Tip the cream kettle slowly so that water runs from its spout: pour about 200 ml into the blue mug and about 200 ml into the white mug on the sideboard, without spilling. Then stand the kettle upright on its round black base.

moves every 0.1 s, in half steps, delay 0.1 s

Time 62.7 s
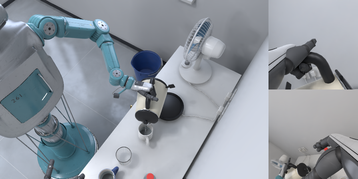C558 R437715301537515592590518461096t515488623i521606624m504606625e335736289 L520758390555571456422562502000t565404579i522465563m505462556e449730480

Le506494498
L498494501506500500500e506494500
Le506494500
hold
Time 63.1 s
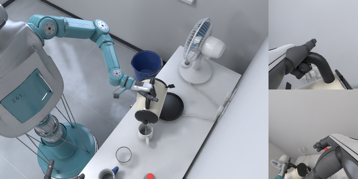C558 R437715301537515592590518461096t515488623i521606624m504606625e335736289 L520758390555571457422562503000t565404579i522465563m505462556e449730480

L496492501
hold
hold
hold
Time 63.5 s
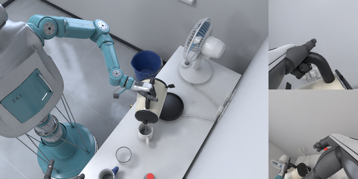C558 R437715301537515592590518461096t515488623i521606624m504606625e335736289 L520758390556571457422563503000t565404579i522465563m505462556e449730480

hold
hold
hold
hold
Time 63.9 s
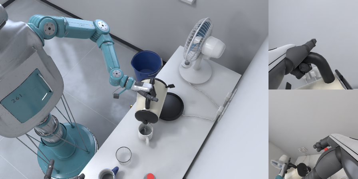C558 R437715301537515592590518461096t515488623i521606624m504606625e335736289 L520758390556571457422563503000t565404579i522465563m505462556e449730480

hold
hold
hold
hold
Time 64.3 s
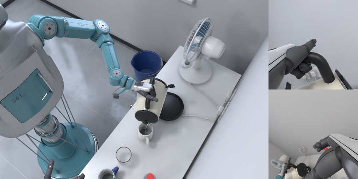C558 R437715301537515592590518461096t515488623i521606624m504606625e335736289 L520758390556571457422562503000t565404579i522465563m505462556e449730480

hold
hold
hold
hold
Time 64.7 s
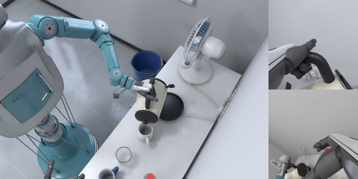C558 R437715301537515592590518461096t515488623i521606624m504606625e335736289 L520758390556571457422562503000t565404579i522465563m505462556e449730480

hold
hold
hold
L499494503
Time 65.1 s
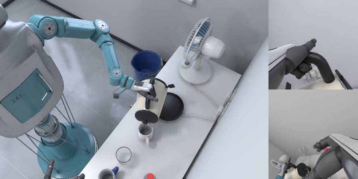C558 R437715301537515592590518461096t515488623i521606624m504606625e335736289 L520758390556571457422562503000t565404579i522465563m505462556e449730480

L501496515498500505500
L504498528488500507500e495484525
L505500537481500507500e490486529
L507500536479500508500e489486528
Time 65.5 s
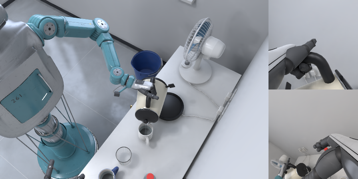C558 R437715301537515592590518461096t515488623i521606624m504606625e335736289 L520758393554570453420561499000t565404579i522465563m505462556e448729482

L505500532479500508500e487490524
L507498531479498506500e488494519
L512496532477492506500e488500513
L517490534475488507500e488502509
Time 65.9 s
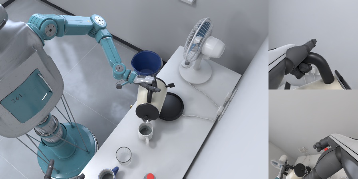C558 R437715301537515592590518461096t515488623i521606624m504606625e335736289 L522759399551562440418556487000t565404579i522465563m505462556e444728487

L520488535472486506500e487506505
L522490537472484504500e488510502
L520490537472482504500e489514498
L520492535472482504500e488516496
